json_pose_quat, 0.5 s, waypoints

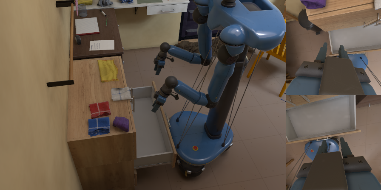R 343 -270 791, 24 1 -97, 0 -100 -1, 45. L 461 187 884, 41 0 -91, -31 -94 -14, 40. Base. Camera 746 1283 2124, -13 -70 -71, -98 18 1
{"right": {"position": [0.343, -0.270, 0.791], "rotation": [0.004, -0.993, -0.001, -0.119], "gripper": 0.045}, "left": {"position": [0.461, 0.187, 0.884], "rotation": [0.037, -0.963, 0.169, -0.206], "gripper": 0.040}, "base": [0.000, 0.000, 0.000]}

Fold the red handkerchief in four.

{"right": {"position": [0.343, -0.270, 0.790]}, "left": {"position": [0.462, 0.187, 0.884], "rotation": [0.037, -0.963, 0.170, -0.205]}, "base": [0.078, -0.037, -0.004]}
